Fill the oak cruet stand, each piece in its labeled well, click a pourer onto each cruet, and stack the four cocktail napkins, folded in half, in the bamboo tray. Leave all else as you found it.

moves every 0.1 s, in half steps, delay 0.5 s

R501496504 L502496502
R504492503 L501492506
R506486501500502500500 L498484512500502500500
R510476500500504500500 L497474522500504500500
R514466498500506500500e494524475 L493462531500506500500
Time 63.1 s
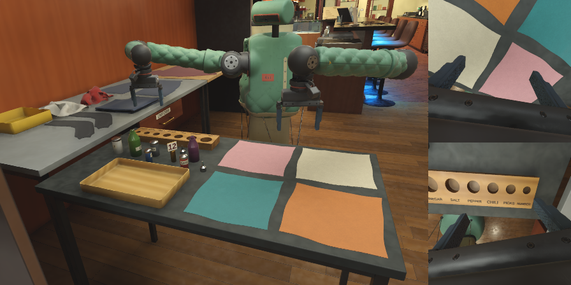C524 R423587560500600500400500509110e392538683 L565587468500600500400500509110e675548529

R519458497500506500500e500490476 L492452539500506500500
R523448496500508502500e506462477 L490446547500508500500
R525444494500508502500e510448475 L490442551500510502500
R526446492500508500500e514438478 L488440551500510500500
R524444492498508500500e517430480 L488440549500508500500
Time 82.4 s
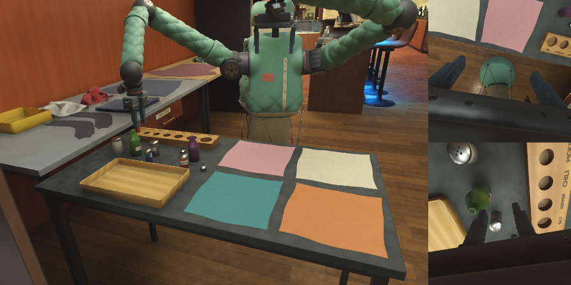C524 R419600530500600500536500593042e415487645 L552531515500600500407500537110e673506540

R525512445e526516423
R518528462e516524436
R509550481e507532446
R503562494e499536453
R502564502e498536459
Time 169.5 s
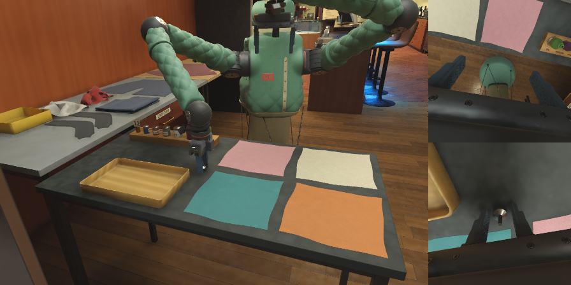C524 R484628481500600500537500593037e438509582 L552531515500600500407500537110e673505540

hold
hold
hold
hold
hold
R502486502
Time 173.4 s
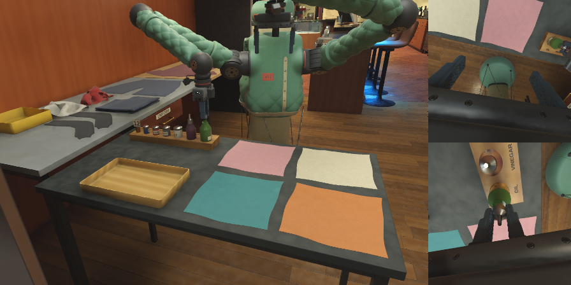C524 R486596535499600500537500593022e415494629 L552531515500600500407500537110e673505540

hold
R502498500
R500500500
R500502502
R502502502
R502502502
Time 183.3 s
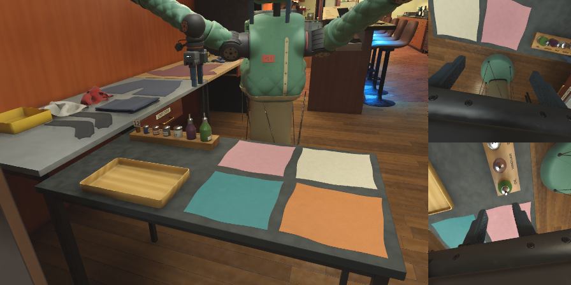C524 R481561533500600500540500592042e414466633 L547506511500600500408500540110e668481532

B535502470
B534502471
B532502472
B530502474
B527502477
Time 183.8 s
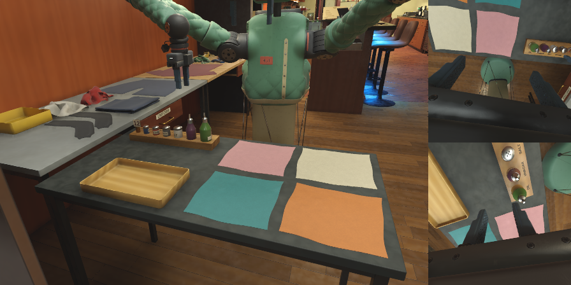C524 R465561527500600500549500587042e410466634 L528506499500600500413500550110e653480509

B523502480
B518501484
B514501488
B509501493
hold
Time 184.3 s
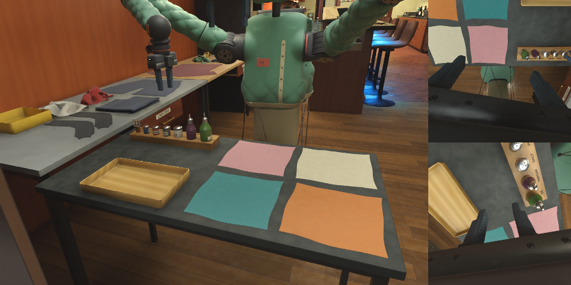C524 R451561524500600500557500582042e405466635 L511507489500600500418500557110e634480486

hold
hold
hold
hold
hold
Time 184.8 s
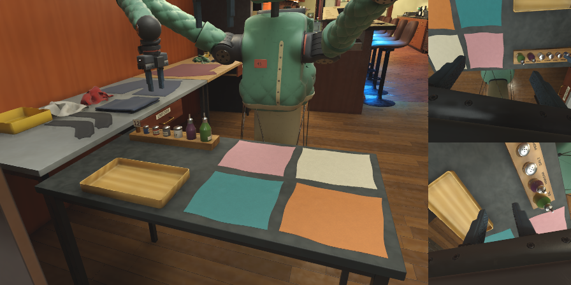C524 R442561522500600500562500579042e402466636 L500506485500600500421500562110e623480475

hold
hold
R504496503 L506498501
L509504495500504500500
L512514488500510500495
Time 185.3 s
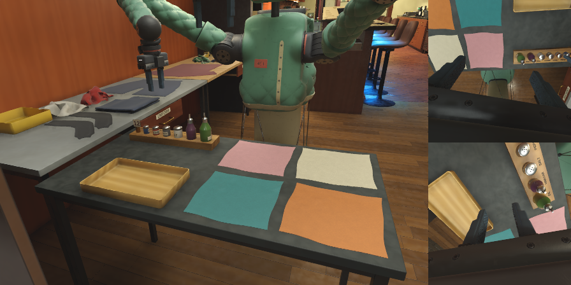C524 R442560522500600500562500579042e402466636 L500506485500600500421500562110e623480475

L518526479500516500500
L525534470500520500490
L533542461500524500500
L538550455500530500495
L538552455500532500500e527548482
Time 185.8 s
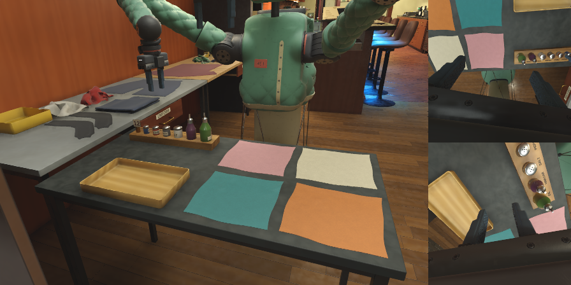C524 R442561522500600500562500579042e402466636 L501507484500600500423500563110e624481475

L538554453500532500495
L536550455500530502500
L536552455500532500495
L536552455500532500500
L538554453500532500495
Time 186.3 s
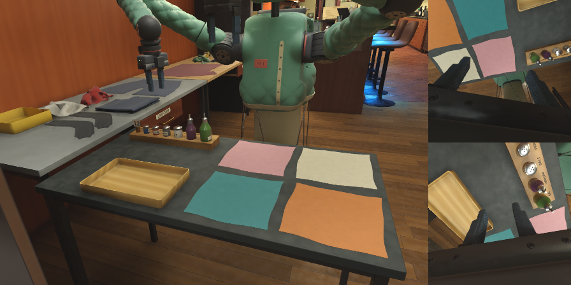C524 R442561522500600500562500579042e402466636 L508519474500600500439500579095e630490471

L538552453500530500500e526542492
L536550455498530500495e523540494
L536552455498530500500e523542494
L536552455500530500495e523540496
L538552453500530500500
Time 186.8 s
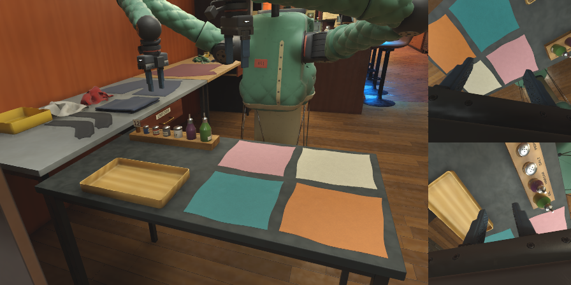C524 R442561522500600500562500579042e402466636 L517534461500600500464500593080e639502467

L538554453500532500495
L536552455500532500500
L536552453500532500495
L536550455500530502500
L536552455500530502497
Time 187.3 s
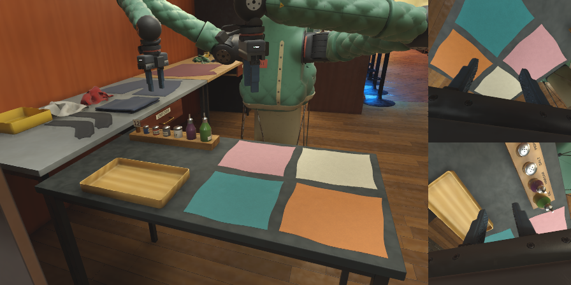C524 R442561522500600500562500579042e402466636 L525548449500600500491500600070e648512466

L533546461498528500500e514526500
L528540466498524500500
L523528473500518500500
L515518482500512500500
L509508491
